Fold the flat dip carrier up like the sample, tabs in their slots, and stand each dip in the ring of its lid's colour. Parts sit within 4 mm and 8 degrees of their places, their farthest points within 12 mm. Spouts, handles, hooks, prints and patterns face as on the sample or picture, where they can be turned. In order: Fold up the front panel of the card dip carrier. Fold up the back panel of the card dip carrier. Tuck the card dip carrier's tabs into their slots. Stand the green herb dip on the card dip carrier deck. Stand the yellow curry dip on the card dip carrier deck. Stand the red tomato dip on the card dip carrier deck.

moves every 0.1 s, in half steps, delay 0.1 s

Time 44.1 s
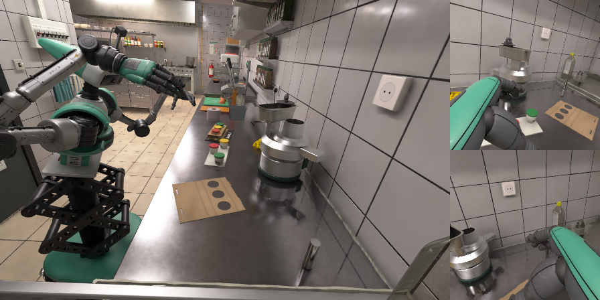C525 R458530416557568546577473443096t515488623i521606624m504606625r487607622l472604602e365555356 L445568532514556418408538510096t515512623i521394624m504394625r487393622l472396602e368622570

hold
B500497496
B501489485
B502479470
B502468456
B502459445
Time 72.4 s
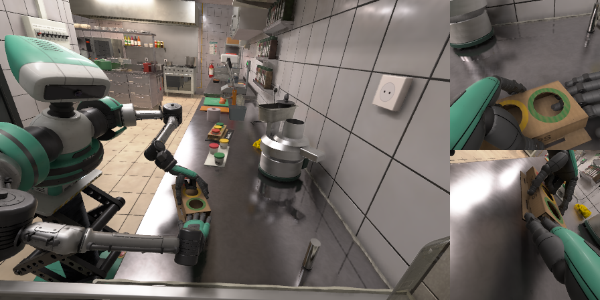C525 R484642364506598520493481598030t556604574i527644597m505654601r482645597l460623585e413570311 L479624402522587456407505464084t515497626i524397625m506399626r490460561l479461555e440574498

hold
Lm500506501r500499497l500499498
hold
Ri499484514m501471523
L499506494t501490500i499513502m500507500r500499498l500499499
L495506493499502504500t501489500
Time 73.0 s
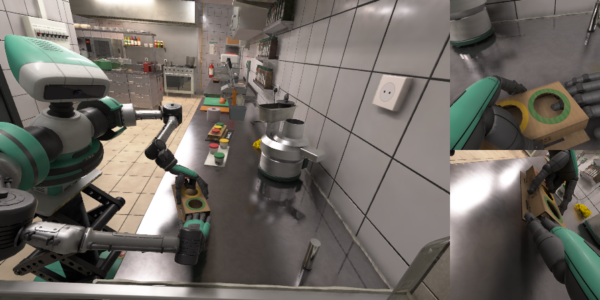C525 R484642364505598519493481598030t556604574i527643597m505654601r482645597l460623585e413570311 L479623402520587456407503463085t515498625i524398625m506399626r490459558l479460552e440574499

L493506493r500499499l500499499
L497506494m500507501r499498499
hold
Li499510502
hold
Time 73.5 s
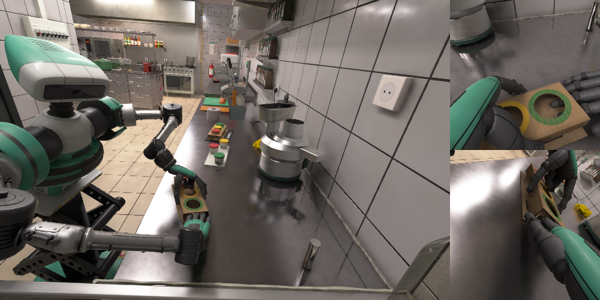C525 R484642364505598519493481598030t556604574i527643597m504654601r482645597l460623585e413570311 L477623402520587455407502464083t515497625i524400626m507399626r490457556l478458551e440574499

hold
L502510498491500493500t500494501i499506502m500504501
L504514501482502485500t500497500i499505501m500502500
L504512499485502490500t500498500i499504501m500501500
Ri500485514m501471523 Lt500499500i499503500r500500501
L504512497t500498500i500502500r500501502l500500502
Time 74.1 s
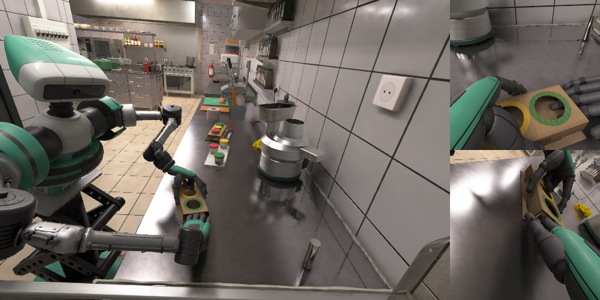C525 R484642364505598519493481598031t556604574i527644596m504655601r482645597l460623585e413570311 L477623402526582448407507464086t515500625i523400626m507399626r490457556l478459550e438577502

Ri500484514 Lt500498500m500500501
Li500502501r500501502l501501503
Rm501470524 Lt500497501m499500500r500501502
Ri500484515 L506504499500500500500t500497501r500501503l500501503
L506504499m500501500
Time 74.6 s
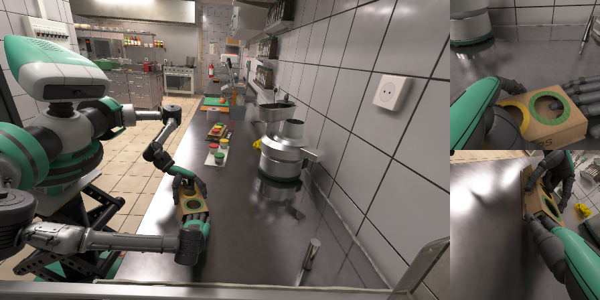C525 R484642364505598519493481598031t556604574i527644596m504655600r482645597l460623585e413570311 L477624402526582449407507464090t515503624i524398625m506398626r490458558l479460552e438577502

Ll500500502
Lm501501500
Ri499483515 L504502499500500500500
hold
hold
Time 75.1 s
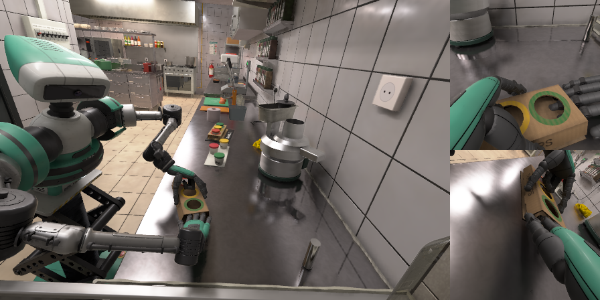C525 R484642364505598519493481598031t556604574i527644596m504655600r482645597l460623585e413570311 L477623402526582449407507464090t515503625i524398626m507398626r490459561l479460555e439577502

hold
hold
Rm501470523 Lt500498500i500501500
Lt499500500i500499500m499500500
Lt500501500m500499500
Lt500501500m500499500
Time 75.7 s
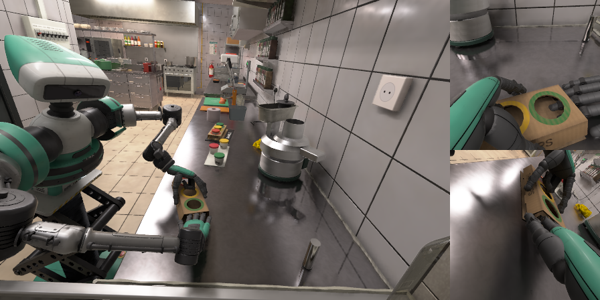C525 R484642364505598519493481598030t556604574i527643597m504654601r482645597l460623585e413570311 L477623402526582449407507464092t515504624i524397625m506397626r490459561l479460555e438577502

hold
hold
hold
hold
Li500504500m500504499r500501505l500501504
Li500510500m500510499
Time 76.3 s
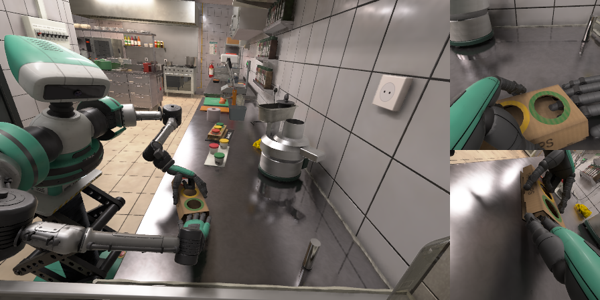C525 R484642364505598519493481598030t556604574i527643597m504654601r482645597l460623585e413570311 L477623402526582449407507464094t516506624i524398625m506397626r490459562l479460556e438577502

Lt499498501i500502501m500499500
Lt499491502i500499501m500499501
Ri500484515 Lt500486502i499501501m500501501r500500497l500499498
Lt500489501m500504500l501500497
Lt500494500i499504501r500500497l501499497
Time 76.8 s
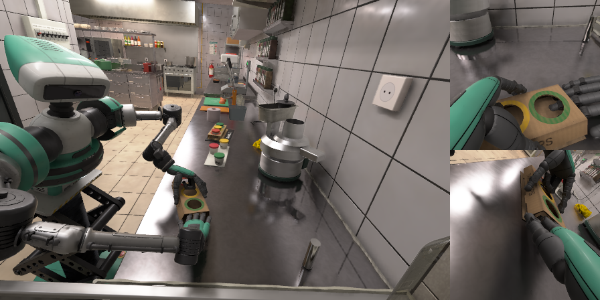C525 R484642364505598519493481598030t556604574i527643597m504654601r482645597l460623585e413570311 L477623402526582449407507464089t516502625i524398626m506397626r490460564l478460558e438577502

Li499505501m500505500r500500497l501499498
Ri500485514 L504506497t500493501i499506502m500506501l500500498
Lt500491501i499507502m500507501r500500497l500500498
L504506497503500506500t500489501l500500498
Ri500485513 L507508495510500517500i499507501m500507500r500499497l500499498
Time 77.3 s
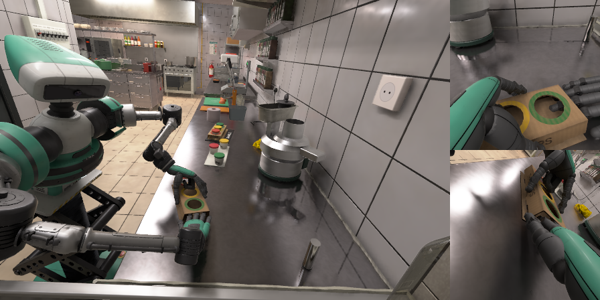C525 R484642364505598519493481598030t556604574i527643597m504654601r482645597l460623585e413570311 L478623402525583450407507464086t516500625i524399626m506399626r490460560l479460554e439577501

L505508493513500520500l500499498
Li499508501r500499498l500499498
Lr500499498
hold
hold
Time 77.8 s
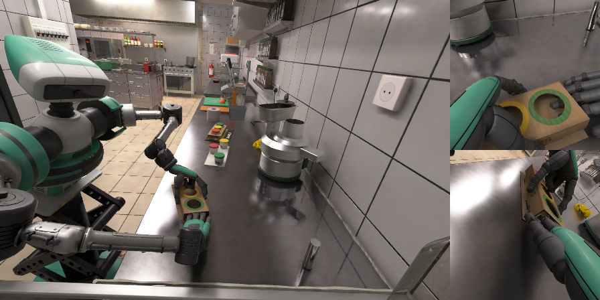C525 R484642364505598519493481598030t556604574i527643597m504654601r482645597l460623585e413570311 L478623402519587455407502464085t515499625i524400625m507399625r490458556l478459551e440575499

Lt501492501r499498499
Ri499486513
L501508496500500500500
L501508494502500498500
L501510494503500494500
L501512496503500490500
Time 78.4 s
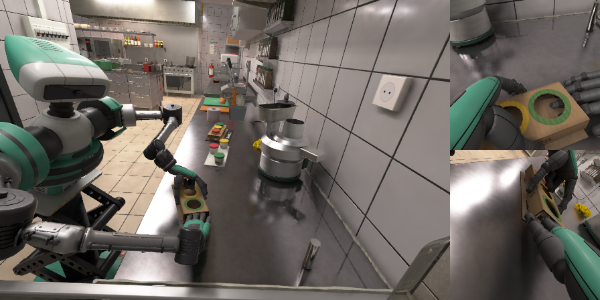C525 R484642364506598519493481598030t556604574i527643597m504654601r482645597l460623585e413570311 L478624402522587456407505464085t515499625i524400625m506400625r489457556l478459551e440575498

L501514496505500491500
L501512494505502493500
hold
hold
L503508496500500502500
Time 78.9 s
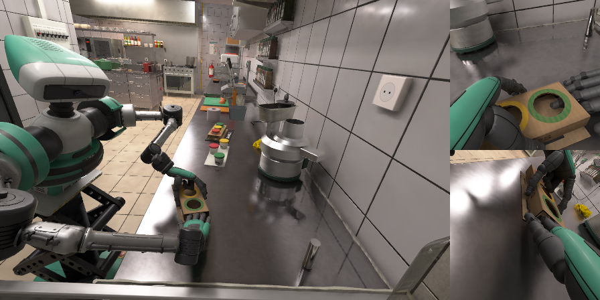C525 R484642364506598519493481598030t556604574i527643597m504654601r482645597l460623585e413570311 L478625402527587458407512464083t517498625i524400625m506400625r489457556l478459551e440576497

hold
L503506496499500504500
Ri500486514 L503504496497500508500
L503504496497500510500
L499506496
Ri500485514
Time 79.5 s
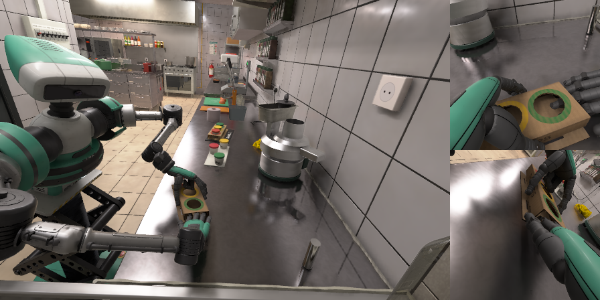C525 R484642364506598519493481598030t556604574i527644597m504654601r482645597l460623585e413570311 L478624402524587457407508463084t516498625i524400625m507400625r489457556l478459551e440576498

Ri500484514
hold
Ri500485513
hold
Ri500486513 L503506496494502501500t499496500i499505501m500504501e497498508
L502506500482502498500t499497500i499504501m500503501e491506525
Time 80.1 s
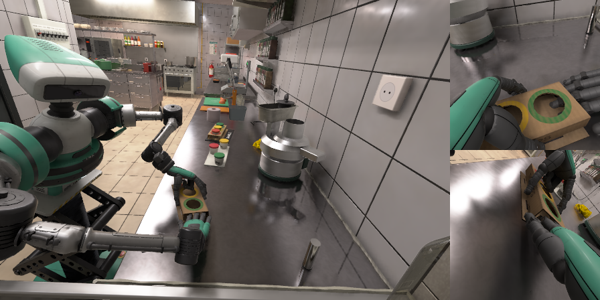C525 R484642364505598519493481598030t556604574i527643597m504654601r482645597l460623585e413570311 L477624402524587457407508464084t516498625i524400625m507399625r489457556l478459551e440576498

L504508501480502497500t499498500i499503501m500502501r500500501
Ri500486513 Lt500498500r500501502l500500501
L504510499t500498500i500502501r500501503l500501503
Ri500485513 Lt500498500m500502500
L504510499496500499500m500501500r500501502l500501503
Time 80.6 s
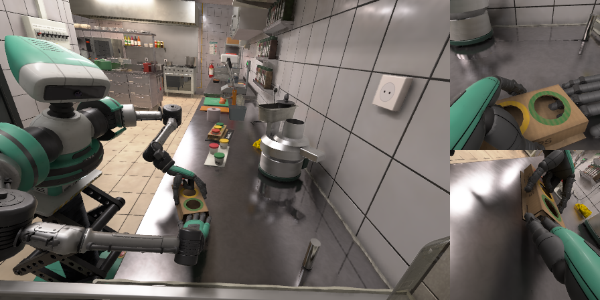C525 R484642364505598519493481598031t556604574i527644596m504654601r482645597l460623585e413571311 L477624402526582449407507464088t515502624i523398625m506398626r490458558l479460552e439577501

Lr500501502l500500503
Ri500485514 Lt500497501r500501502
Ri500484514
Ri500484515m502470523 Li500503501r500500501l500500502
L506504499500500500500r500500501l500500502
